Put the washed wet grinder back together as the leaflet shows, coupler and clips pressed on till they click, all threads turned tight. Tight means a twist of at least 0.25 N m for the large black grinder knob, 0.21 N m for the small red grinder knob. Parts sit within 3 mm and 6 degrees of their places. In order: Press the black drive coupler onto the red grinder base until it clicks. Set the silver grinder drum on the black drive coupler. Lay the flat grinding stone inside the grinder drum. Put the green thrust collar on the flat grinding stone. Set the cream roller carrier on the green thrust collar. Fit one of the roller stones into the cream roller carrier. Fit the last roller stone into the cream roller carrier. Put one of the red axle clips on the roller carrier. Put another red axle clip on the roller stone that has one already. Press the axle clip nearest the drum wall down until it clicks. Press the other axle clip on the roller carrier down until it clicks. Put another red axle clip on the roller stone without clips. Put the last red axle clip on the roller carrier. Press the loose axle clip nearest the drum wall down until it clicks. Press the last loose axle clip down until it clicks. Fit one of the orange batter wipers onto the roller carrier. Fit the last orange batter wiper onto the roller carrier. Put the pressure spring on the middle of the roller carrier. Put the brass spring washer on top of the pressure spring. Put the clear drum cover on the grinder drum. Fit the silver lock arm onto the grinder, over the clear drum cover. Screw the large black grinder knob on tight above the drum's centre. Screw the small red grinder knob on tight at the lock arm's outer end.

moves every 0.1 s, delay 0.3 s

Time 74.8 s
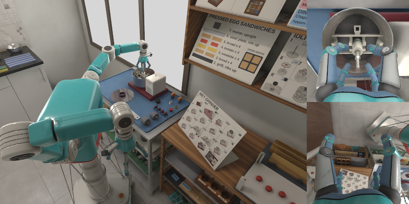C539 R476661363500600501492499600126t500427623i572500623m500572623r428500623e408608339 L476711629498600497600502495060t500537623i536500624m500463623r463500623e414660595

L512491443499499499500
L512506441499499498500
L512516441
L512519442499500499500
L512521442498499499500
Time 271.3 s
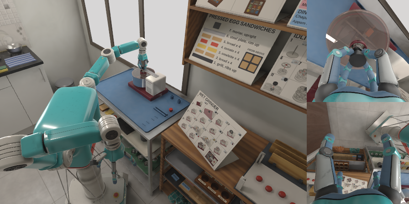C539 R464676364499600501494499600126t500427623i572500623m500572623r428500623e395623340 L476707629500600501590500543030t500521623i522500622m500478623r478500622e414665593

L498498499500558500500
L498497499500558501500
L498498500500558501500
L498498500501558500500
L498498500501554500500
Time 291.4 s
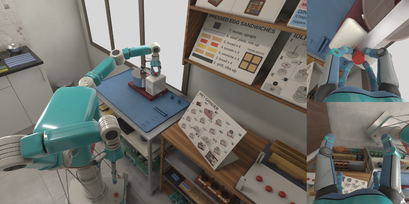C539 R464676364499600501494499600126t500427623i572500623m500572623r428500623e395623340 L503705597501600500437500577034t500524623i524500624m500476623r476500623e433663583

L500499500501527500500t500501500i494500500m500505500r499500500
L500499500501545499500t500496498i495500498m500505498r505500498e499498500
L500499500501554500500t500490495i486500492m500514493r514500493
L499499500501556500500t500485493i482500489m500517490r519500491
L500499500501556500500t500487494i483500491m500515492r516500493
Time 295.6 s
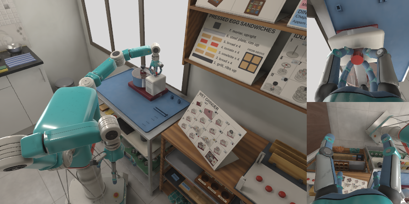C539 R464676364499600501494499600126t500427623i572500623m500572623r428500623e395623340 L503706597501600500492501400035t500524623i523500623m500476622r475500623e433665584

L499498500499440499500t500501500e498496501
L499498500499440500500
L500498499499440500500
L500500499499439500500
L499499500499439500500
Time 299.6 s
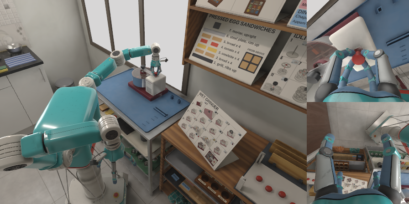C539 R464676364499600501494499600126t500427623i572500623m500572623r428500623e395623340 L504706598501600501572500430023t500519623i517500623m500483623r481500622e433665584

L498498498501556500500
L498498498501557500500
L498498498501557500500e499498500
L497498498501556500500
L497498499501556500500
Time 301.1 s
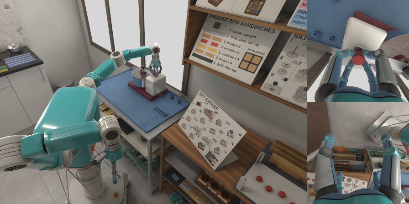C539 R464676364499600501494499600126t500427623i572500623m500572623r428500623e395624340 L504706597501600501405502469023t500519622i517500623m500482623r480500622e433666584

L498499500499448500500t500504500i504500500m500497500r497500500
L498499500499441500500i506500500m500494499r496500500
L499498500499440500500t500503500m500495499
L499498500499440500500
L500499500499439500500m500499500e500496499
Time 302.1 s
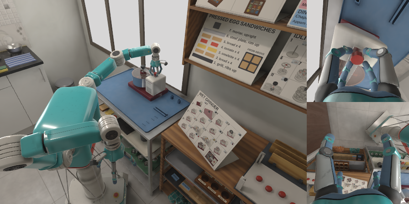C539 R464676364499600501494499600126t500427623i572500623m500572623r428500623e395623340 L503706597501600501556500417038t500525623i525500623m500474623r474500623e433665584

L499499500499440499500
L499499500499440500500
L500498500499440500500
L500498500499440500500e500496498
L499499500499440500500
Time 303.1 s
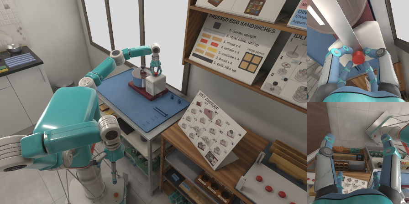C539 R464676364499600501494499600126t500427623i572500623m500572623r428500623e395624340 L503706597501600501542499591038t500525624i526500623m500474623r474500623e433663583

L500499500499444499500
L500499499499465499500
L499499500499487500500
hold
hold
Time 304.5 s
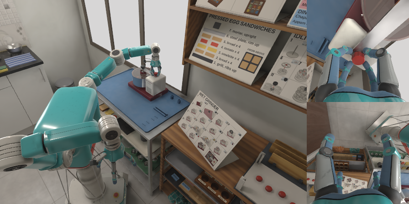C539 R464676364499600501494499600126t500427623i572500623m500572623r428500623e395624340 L503706597501600500438501579038t500525624i526500623m500474623r474500623e432663583

L500498500501527500500t500500499i495500500m500506499r506500499
L500499499501545500500i495500500m500506500r501500500e499497499
L499499500501554500500i499500499
L499499500501556500500t500491497i490500495m500509496r511500495
L499499501501556500500t500486494i483500491m500515492r519500491
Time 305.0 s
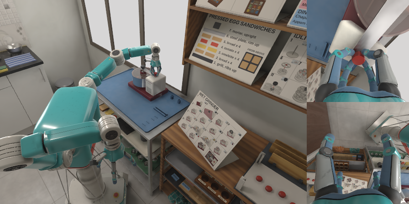C539 R464676364499600501494499600126t500427623i572500623m500572623r428500623e395623340 L503706597501600501466500594027t500521624i519500624m500481623r479500624e433663583

L500499500501556500500t500486494i482500491m500516491r520500491
L500498500501556499500m500516491
L500498500501556499500r518500491
L500498499501556500500t500485493i480501490m500518490r520501490
L500498499501556500500t500484492i478501488m500520488r522501488
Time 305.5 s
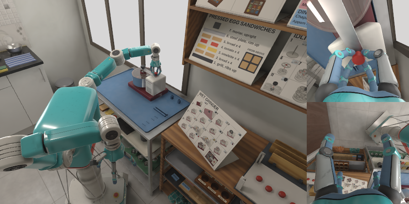C539 R464676364499600501494499600126t500427623i572500623m500572623r428500623e395623340 L503706597501600501563499578023t500520623i518500623m500483623r481500623e433664583

L500498499501557500500t500482491i476501486m500522487r524501486
L500498498501557500500i476501486
L500498498501556500500i476501486r524501487
L500498498501556500500i476501486r523501487
L499498498501556500500
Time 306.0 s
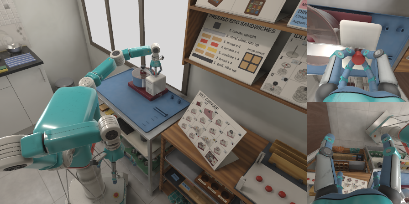C539 R464676364499600501494499600126t500427623i572500623m500572623r428500623e395623340 L503706598501600501600499495023t500519623i518500623m500483623r481500623e433665584

L499498498500556500500
L499498498500556500500e499499500
L499498497501556500500
L499498497501557500500
L498498498501557500500
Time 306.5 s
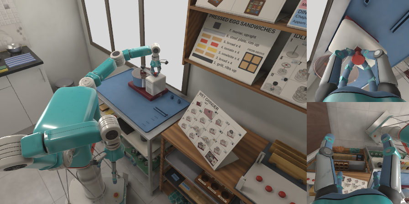C539 R464676364499600501494499600126t500427623i572500623m500572623r428500623e395623340 L504706598501600500538500407023t500519623i518500623m500483623r482500623e433666584

L498498498501556500500
L498498498501556500500
L498498498501556500500i476501485m500523486r523501487
L498498498501552500500
L498498499501533500500
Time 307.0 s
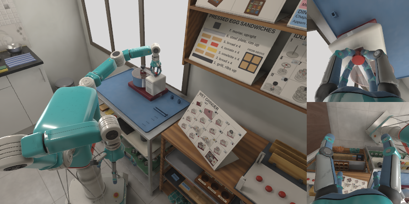C539 R464676364499600501494499600126t500427623i572500623m500572623r428500623e395623340 L504706598501600500439501421023t500519623i518500623m500483623r482500623e433666584

Li476501486r524501487
L497498499500502500500
hold
hold
L498498499500499500500t500487494i482501490m500518490r519501491
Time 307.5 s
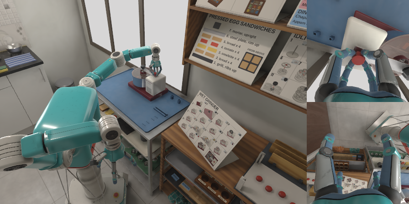C539 R464676364499600501494499600126t500427623i572500623m500572623r428500623e395623340 L504706598502600501405502469023t500519623i517500623m500483623r481500623e433667584

L498498499500496500500t500496498i493500497m500507497r507500497
L497498499500490500500t500501500i501500500m500499500r499500500
L498499499499481500500t500502500i502500500m500498500r498500500
L498499500499464500500t500503500i503500500m500498500r497500500
L498499500499448500500t500504500i504500500m500497500r497500500e499497500
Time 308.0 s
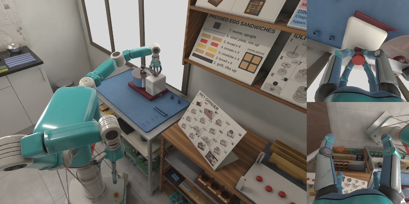C539 R464676364499600501494499600126t500427623i572500623m500572623r428500623e395623340 L504706597501600501406502466024t500519623i518500623m500482623r480500623e433667584

L498498500499441500500t500504500i506500500m500495499r496500499
L499498500499440500500t500503500m500495499
L499498500499440500500r498500500
L499499500499440500500m500499500
L499499500499440500500
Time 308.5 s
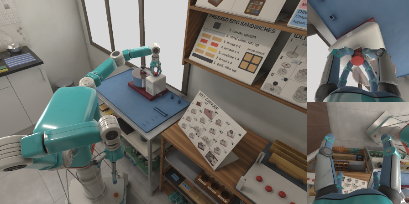C539 R464676364499600501494499600126t500427623i572500623m500572623r428500623e395623340 L503706597501600501470501405036t500525623i524500623m500475623r475500623e433666584

L499499500499440499500
L500498500499440499500e499497500
L499499501499441500500
L500498500499441500500
L500499500499440500500
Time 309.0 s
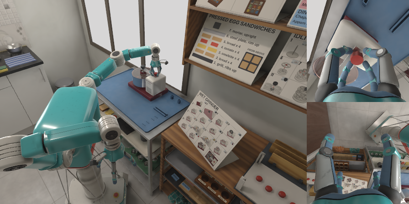C539 R464676364499600501494499600126t500427623i572500623m500572623r428500623e395623340 L503706597501600501564500423038t500525623i525500623m500474623r474500623e433666584

L499498500499440500500
L499498500499440500500
L499498500499440499500e498495500
L499499499499440499500
L499499499499440500500
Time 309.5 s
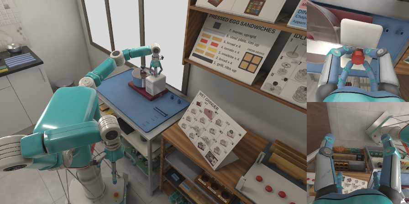C539 R464676364499600501494499600126t500427623i572500623m500572623r428500623e395623340 L503706597501600501594499534038t500525623i525500623m500474623r474500623e433665584

L500499500498440500500
L500499500498440500500
L499499500499440500500
L499498500499440500500
L499498500499445500500
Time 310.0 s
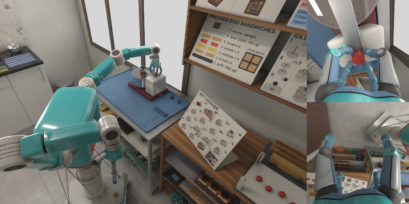C539 R464676364499600501494499600126t500427623i572500623m500572623r428500623e395623340 L503706597502600500511500599038t500525623i525500623m500474623r474500623e432663583

L499498500499465500500
hold
L500499500500498500500
hold
Lt500496500i496500500m500503500r505500500
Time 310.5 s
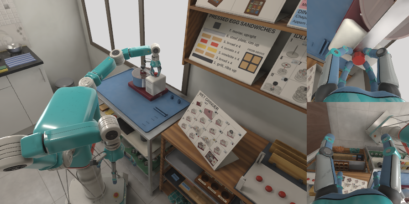C539 R464676364499600501494499600126t500427623i572500623m500572623r428500623e395623340 L503706597501600500440501580038t500525623i525500623m500474623r474500623e432663583

L499499500500502500500t500495500m500504500
L499498500500504500500t500495500i496500500m500504500r505500500
L499498500500506500500t500495500i495500500m500504500r506500500
L499498500500510500500t500501500m500504500r506500500
L499499500501527500500i495500500m500504500r501500499
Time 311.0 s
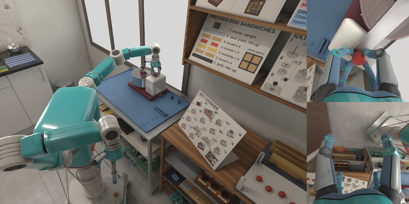C539 R464676364499600501494499600126t500427623i572500623m500572623r428500623e395623340 L503706597501600500442500581031t500521623i522500623m500477623r478500623e432663583

L499499499501545500500t500501500i495500500m500504500
L499499499501554500500i500500499m500502500r500500499e500499500
L499499501501555500500t500493497i491500495m500508496r513500495
L500499500501556500500t500486494i483500491m500516492r522500491
L500499500501556500500t500484493i479500489m500520489r525500488
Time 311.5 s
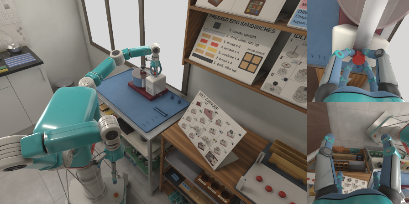C539 R464676364499600501494499600126t500427623i572500623m500572623r428500623e395623340 L503706597501600501498500600027t500522624i518500624m500481623r478500624e432663583

L499498500501556500500t500485493i478500488r523500488
L499498500501556500500t500485492i477500487m500520488r524500487
L500498499501556500500
L500498499501556500500t500484492m500521488r525500486
L500498499501556499500i476500487
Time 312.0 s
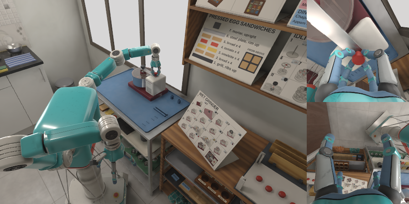C539 R464676364499600501494499600126t500427623i572500623m500572623r428500623e395624340 L503706597501600501579499562023t500520623i518500622m500483622r481500623e433664583

L500498499501556499500
L500498498501556500500
L500498498501556500500e500498499
L500498498501556500500
L499498498501556500500
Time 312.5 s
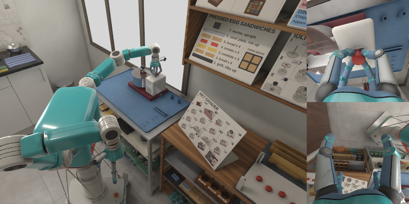C539 R464676364499600501494499600126t500427623i572500623m500572623r428500623e395624340 L503706598501600501589499454023t500519623i518500623m500483622r482500623e433666584

L499498498501556500500
L499498498501556500500
L499498498501556500500
L498498498501556500500
L498499498501556500500i476500486m501521488
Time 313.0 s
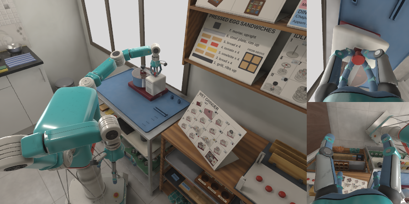C539 R464676364499600501494499600126t500427623i572500623m500572623r428500623e395624340 L504707598501600501507501400023t500519623i518500623m500483622r482500623e433666584

L498499498501556500500m501522488
L498498498501556500500m502522488
L498498498501552501500m502522487
L498499499500533501500m502522487
L498499499500512500500m502522487
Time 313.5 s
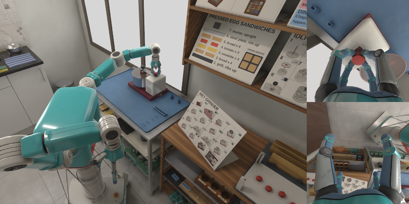C539 R464676364499600501494499600126t500427623i572500623m500572623r428500623e395624340 L504707598502600501418502443023t500519623i518500623m500483623r481500623e433667584

Lm502522487
Lm502522487
Lt500488494i482500490m502517491r520500490
L497498499500499500500t500496498i493500497m501506497r507500497
L497498499500497500500t500501500i501500500m500499500r499500500
L498499499500490500500t500502500i502500500m500498500r498500500
L498499500499481500500t500503500i503500500m500498500r498500500e499496500
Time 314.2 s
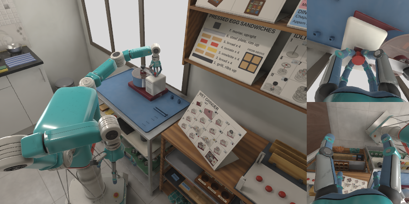C539 R464676364499600501494499600126t500427623i572500623m500572623r428500623e395624340 L504707598501600501405502470023t500519623i517500623m500483622r481500623e433667584

L498499500499464500500t500504500i504500500m500497500r497500500
L499498500499449500500t500504500i506500500m500495499r496500499
L499499500499443500500m500495499
L499498500499442500500m500496500
L499498500499441500500m500499500r499500500
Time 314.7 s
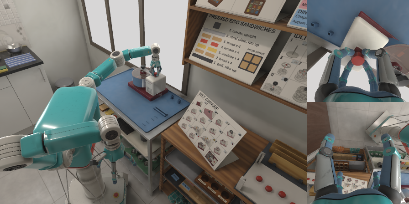C539 R464676364500600501494499600126t500427623i572500623m500572623r428500623e395623340 L503707597501600501424501435032t500523623i521500623m500478623r477500624e433666584

L499499500499441500500
L499499500499441500500m500501500
L499499501499441500500
L499498500499441500500
L500499500499441499500
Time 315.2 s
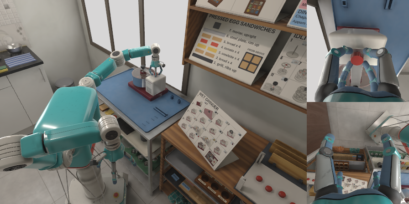C539 R464676364499600501494499600126t500427623i572500623m500572623r428500623e395623340 L503707597501600501511500401038t500525623i525500623m500474623r474500623e433666584

L500499500499442499500e499496500
L499499500499441500500
L499498500499441500500
L499498500499441500500
L500498500499441500500
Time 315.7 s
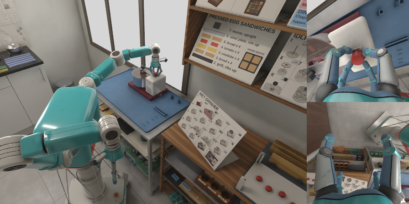C539 R464676364499600501494499600126t500427623i572500623m500572623r428500623e395623340 L503707597501600500597499475037t500525623i525500623m500475623r474500623e432664584

L499499499499441500500
L499499499499441500500
L499498500499441500500
L500498500499442500500
L500499500499441500500e500496498
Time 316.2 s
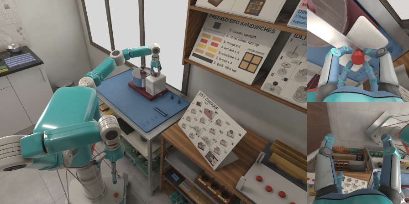C539 R464676364499600501494499600126t500427623i572500623m500572623r428500623e395623340 L503707597501600501574499567037t500525623i525500623m500475623r474500623e432664584

L499499500499441500500
L499498500499441500500
L499498500499441499500
L500499500499441499500
L499499500499441500500
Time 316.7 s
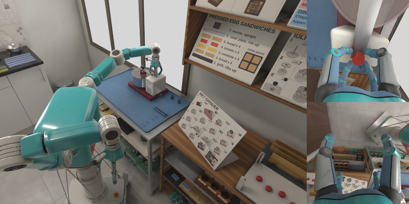C539 R464676364499600501494499600126t500427623i572500623m500572623r428500623e395624340 L503707597501600501475500597037t500525623i525500623m500475623r474500623e432663583

L499499500499445500500
L499499500499465500500
hold
hold
hold
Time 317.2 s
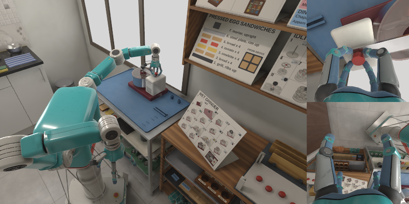C539 R464676364499600501494499600126t500427623i572500623m500572623r428500623e395623340 L503707597501600501402501518037t500525623i525500623m500475623r474500623e432662583

L500498500500502500500t500496500i495500500m500504500r504500500
L500498500500504500500
L499499500500506500500t500496500i495500500r505500500
L499499500500510500500t500496500i495500500m500504500r505500500
L499499500501527500500t500496500i495500500r505500500
